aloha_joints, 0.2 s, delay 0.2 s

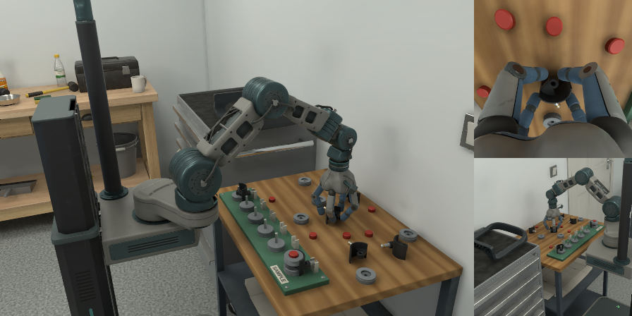R joints 58 -64 42 86 0 52 -124, 596 -96 34, 0 0 -100, -63 77 0, 51, tips 0 -25 157, 24 0 157, 0 45 158, -45 0 157. Torso joints 542. Base. Camera -38 -1086 714, 28 88 -39, 95 -31 -3
[1.017, -1.117, 0.736, 1.500, -0.001, 0.904, -2.157, 0.32, 0.000, -0.025, 0.157, 0.024, 0.000, 0.157, 0.000, 0.045, 0.158, -0.045, 0.000, 0.157, 0.542, 0.000, 0.000, 0.000]

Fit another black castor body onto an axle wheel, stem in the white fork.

[1.017, -1.117, 0.736, 1.500, -0.001, 0.904, -2.157, 0.13, 0.000, -0.014, 0.157, 0.013, 0.000, 0.158, 0.000, 0.034, 0.158, -0.035, 0.000, 0.158, 0.542, 0.000, 0.000, 0.000]
